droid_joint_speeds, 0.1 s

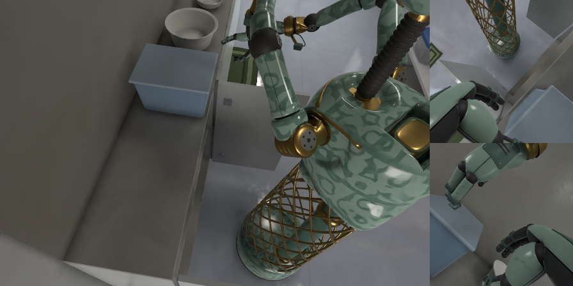R joints 141 24 22 110 -50 21 4, 493 -59 591, 40 34 -85, 65 55 53, 40, tips 13 13 104, 18 66 105, 3 66 105. L joints 131 -2 56 60 -53 -87 -88, 461 75 627, 57 55 -62, 44 43 79, 62, tips 13 -2 105, 18 -76 105, 3 -76 105. Torso joints 779. Camera -91 581 1198, 42 -36 -83, -59 -80 5

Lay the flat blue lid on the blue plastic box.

done
